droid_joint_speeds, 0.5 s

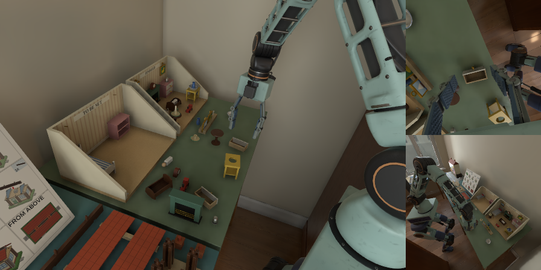R joints 19 38 -18 100 20 48 -148, 454 -248 68, -1 9 -100, -98 -18 0, 77. Torso joints 319. Base. Camera 103 436 557, 50 -65 -58, -74 -66 10

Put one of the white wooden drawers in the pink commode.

[0.03, 0.09, 0.05, 0.01, 0.03, -0.11, -0.02, 0.44, 0.000, 0.000, 0.000, 0.000]
